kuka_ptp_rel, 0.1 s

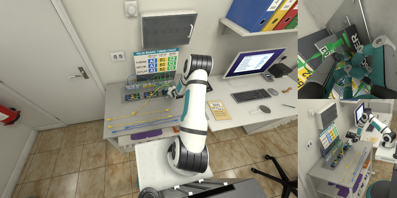R joints 21 54 109 -21 -33 -97, 684 -182 895, 75 -8 -66, -8 98 -20, 15, tips 0 -3 145, 26 -8 108, 16 21 108, -6 15 146, 20 7 93. Torso joints 794. Base. Camera 16 171 1732, 58 -12 -81, -20 -98 0

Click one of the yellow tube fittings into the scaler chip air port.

GRIP(0.5)
